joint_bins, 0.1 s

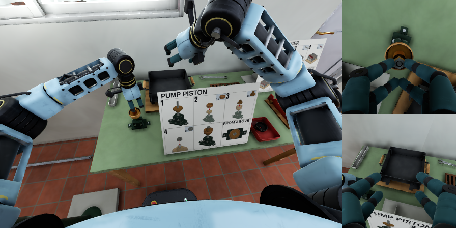R joints 82 34 -52 117 -123 98 -38, 522 -82 1169, 69 19 -70, 26 -97 0, 57, tips 19 -37 131, 19 37 131, -19 37 131, -19 -37 131. L joints 81 31 -79 89 82 -96 -104, 508 115 947, 0 0 -100, 95 33 0, 12, tips 19 14 130, 19 -14 130, -19 -6 128, -19 6 128. Torso joints 685. Base. Camera 126 -8 1378, 60 -6 -80, -10 -99 0

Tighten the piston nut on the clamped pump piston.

128 128 128 128 128 128 128 132 128 128 128 128 128 128 128 128 128 128 128 128 128 130 127 132 129 128 86 0 128 128 128 128 128 128 128 128 128 128 128 128 128 128 128 128
